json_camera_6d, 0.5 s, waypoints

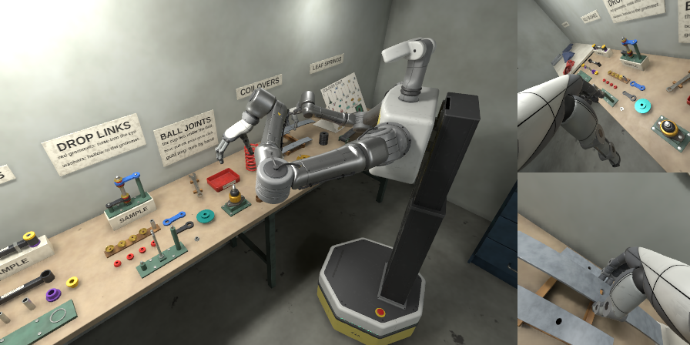R 199 -280 1804, 4 80 60, -61 -46 65, 39, tips 14 23 134, 25 78 135, 6 78 135, -11 47 60. L -88 -71 1139, 5 80 59, 94 -23 24, 104, tips 9 10 133, 25 -112 135, 6 -113 135, -11 -113 131. Base. Camera 987, -5 -80 -60
{"right": {"position": [0.199, -0.280, 1.804], "rotation": [-0.792, 0.393, -0.468, -0.610, -0.457, 0.647], "gripper": 0.039, "thumb": [0.014, 0.023, 0.134], "index": [0.025, 0.078, 0.135], "middle": [0.006, 0.078, 0.135], "ring": [-0.011, 0.047, 0.060]}, "left": {"position": [-0.088, -0.071, 1.139], "rotation": [-0.329, -0.548, 0.769, 0.943, -0.232, 0.238], "gripper": 0.104, "thumb": [0.009, 0.010, 0.133], "index": [0.025, -0.112, 0.135], "middle": [0.006, -0.113, 0.135], "ring": [-0.011, -0.113, 0.131]}, "base": [0.000, 0.000, 0.000]}

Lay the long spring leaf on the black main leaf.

{"right": {"position": [0.395, -0.322, 1.784], "rotation": [-0.791, 0.394, -0.468, -0.610, -0.451, 0.651], "gripper": 0.024, "thumb": [0.017, 0.059, 0.122], "index": [0.023, 0.059, 0.130], "middle": [0.006, 0.059, 0.129], "ring": [-0.011, 0.047, 0.060]}, "left": {"position": [-0.088, -0.071, 1.139], "rotation": [-0.329, -0.548, 0.769, 0.943, -0.231, 0.239], "gripper": 0.104, "thumb": [0.009, 0.010, 0.133], "index": [0.025, -0.112, 0.135], "middle": [0.006, -0.113, 0.135], "ring": [-0.011, -0.113, 0.131]}, "base": [0.000, 0.000, 0.000]}
